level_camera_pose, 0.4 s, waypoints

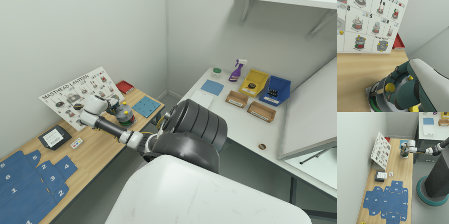R -355 582 425, -1 100 0, -12 0 99, 13, tips 13 32 124, 24 62 125, 6 60 124, -10 42 56, -22 42 51. Base. Head -69 54. Camera 1553, 0 81 59, 100 0 0
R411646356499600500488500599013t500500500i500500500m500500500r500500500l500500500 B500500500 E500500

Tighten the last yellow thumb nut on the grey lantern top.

R411645356500600500558500581000t507522492i498487496m500492497l501499501 B500499500 E504497
